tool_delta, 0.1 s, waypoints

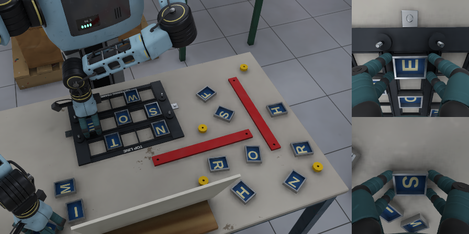R -343 885 337, 0 100 0, -95 0 30, 53, tips 19 -35 131, 19 35 131, -19 35 131, -19 -35 131. L -272 877 677, 0 100 0, -31 0 95, 58, tips 19 36 131, 19 -38 131, -19 -37 131, -19 37 131. Base. Camera 900, 0 78 63, 100 0 0

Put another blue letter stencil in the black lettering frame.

R500500480501500500485t500508499i500488498m500489498r500511498 L500500473499500499508t500504500i500497500m500496500r500504500 B500500500
